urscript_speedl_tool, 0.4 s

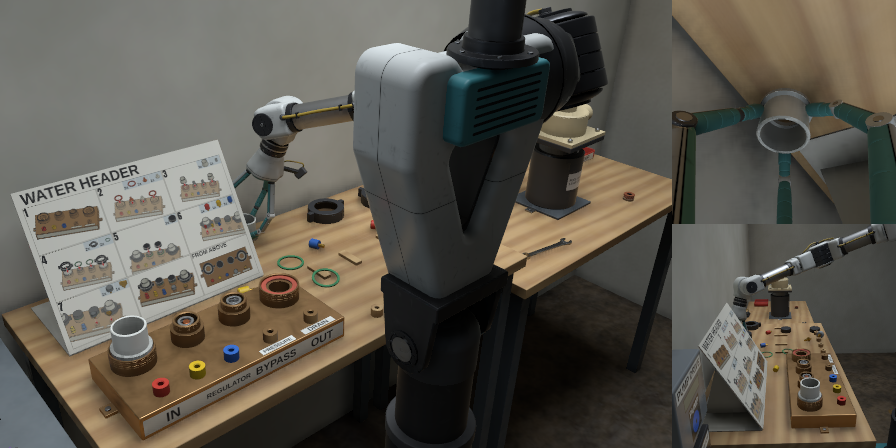R -204 757 1414, -35 94 3, -30 -8 -95, 52, tips 0 -32 199, 29 17 199, -27 17 199. Base. Camera 787, 1 47 88, 100 -1 0

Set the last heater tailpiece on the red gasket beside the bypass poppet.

speedl(in_tool([-0.002, 0.036, -0.182, -0.09, 0.05, -0.26]), a=5)
rq_move(200)
set_thumb([0.000, 0.000, 0.000])
set_index([0.000, 0.000, 0.000])
set_middle([0.000, 0.000, 0.000])
set_base([0.000, 0.000, 0.000])
